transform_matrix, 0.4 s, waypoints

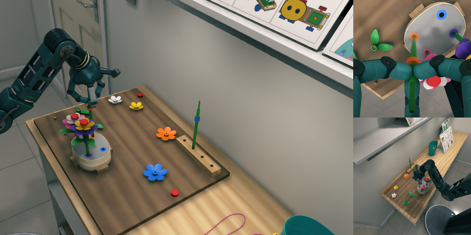R 429 -8 1011, 3 0 -100, -93 -36 -3, 5, tips 0 -9 135, 10 6 136, -11 6 136. Base. Camera 119 -850 1634, 49 62 -61, 82 -58 7
matrix: 0.359 -0.933 0.028 0.429 -0.933 -0.360 0.000 -0.008 0.010 -0.026 -1.000 1.011; gripper: 0.005; thumb: 0.000 -0.009 0.135; index: 0.010 0.006 0.136; middle: -0.011 0.006 0.136
base: 0.000 0.000 0.000

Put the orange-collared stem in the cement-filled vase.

matrix: 0.359 -0.933 0.029 0.429 -0.933 -0.359 0.000 -0.008 0.010 -0.027 -1.000 1.001; gripper: 0.000; thumb: 0.000 -0.005 0.134; index: -0.005 0.002 0.124; middle: 0.004 0.001 0.124
